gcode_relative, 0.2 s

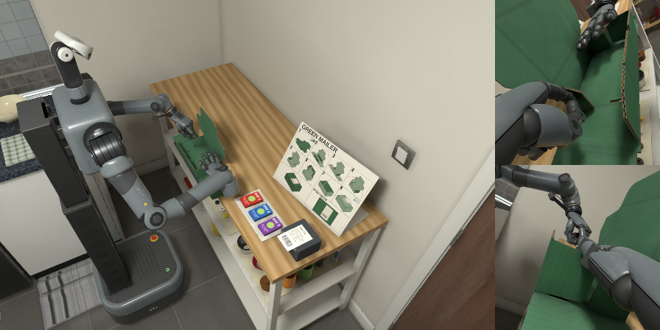R 456 -107 864, -11 57 -81, 21 81 54, 27, tips 58 103 73, 33 140 100, 6 153 102, -22 144 97. L 462 165 892, 11 -15 -98, -58 79 -18, 0, tips 35 -77 95, 29 -109 121, 6 -40 65, -13 -37 59. Base. Camera 48 -1223 2113, 34 62 -71, 87 -49 0

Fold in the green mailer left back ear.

T1 G91 G1 X0.0 Y0.0 Z0.0 A0.0 B0.0 C0.0 S31.6
T1 M100 (thumb) 3.1 -1.5 0.6
T2 G91 G1 X-1.7 Y-21.1 Z-0.6 A-0.6 B-0.3 C2.3 S0.0
